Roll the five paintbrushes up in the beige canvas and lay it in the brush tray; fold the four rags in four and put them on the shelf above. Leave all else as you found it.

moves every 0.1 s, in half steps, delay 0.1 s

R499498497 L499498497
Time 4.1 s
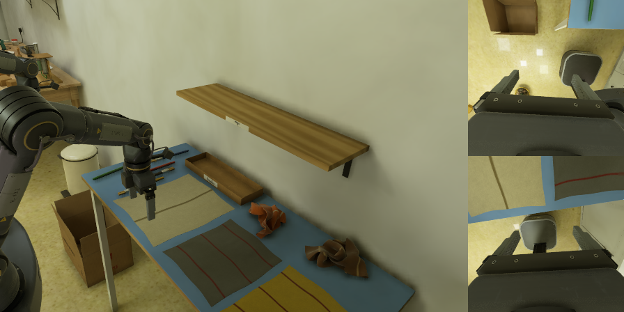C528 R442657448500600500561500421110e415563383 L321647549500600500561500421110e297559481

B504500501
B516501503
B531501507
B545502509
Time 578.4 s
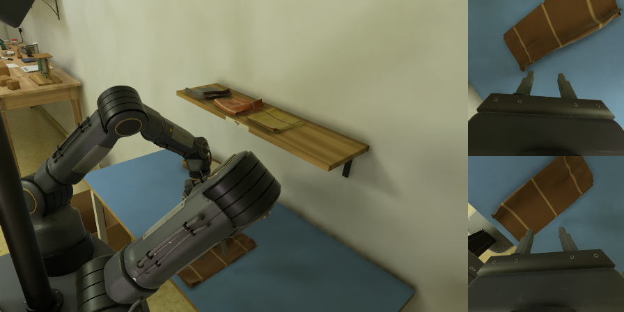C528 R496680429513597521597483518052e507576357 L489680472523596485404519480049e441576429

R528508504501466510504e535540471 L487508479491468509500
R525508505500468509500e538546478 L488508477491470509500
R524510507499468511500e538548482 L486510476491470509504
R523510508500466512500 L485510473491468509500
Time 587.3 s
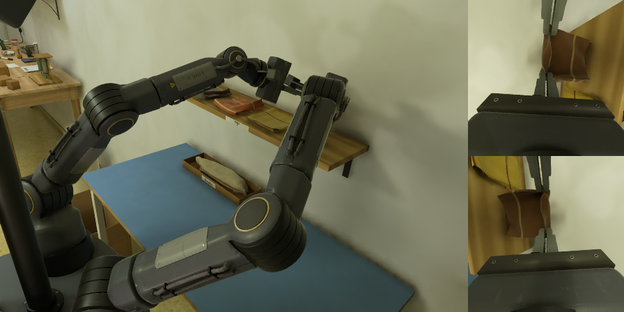C528 R569575464536535586529408525004e517587348 L554575481590535525471592475003e437573424

R538502535503500495500 L538502535
R537504532503502495500 L536504534502500497500
R532504529 L531506531502500497500
R526504526504500497500 L526506528503500495500
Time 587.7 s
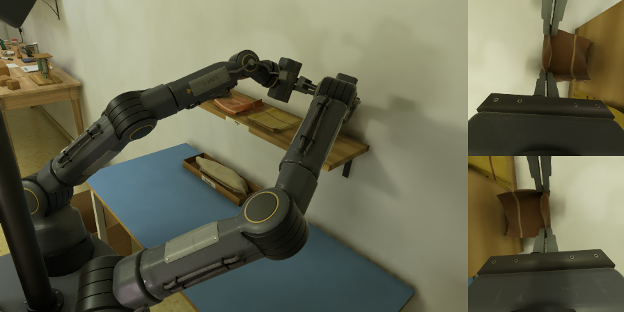C528 R578576471537532587526406523004e520591358 L563576488591532526473593476003e445579433

R519506520 L519506520
R512506511502500497500e510520519 L511506513504500497500
R501506503500502500500 L500506504500500500500
R495508497497502505500 L492508498495500504500
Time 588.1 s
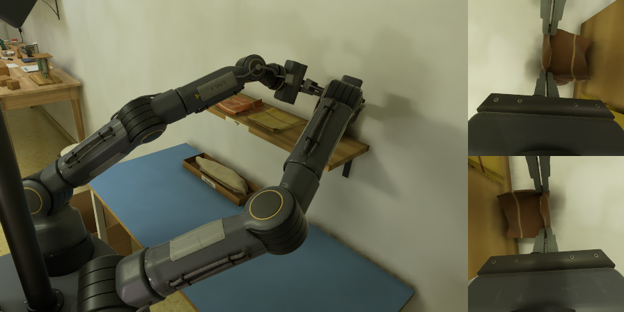C528 R582578475537531588525406522004e522595364 L567578492592530526475594478003e449585439

R489508491494500506500 L487510495494500506500
R485512489493500505500 L484512491494500506500
R484516488494500506500 L484514488493500508500
R482518487493500508500 L482516487493500508500
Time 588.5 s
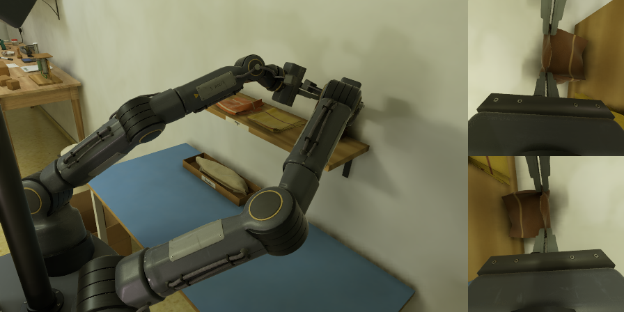C528 R580580473537536586529408526004e522594363 L566580490590535525471592474003e448584438

R478522486492500509500 L478524486492500509500
R476524482491500509500 L476526482492500509500
R473532478490500510500 L472532477491500511500
R470536476490500510500 L468536475491500511500
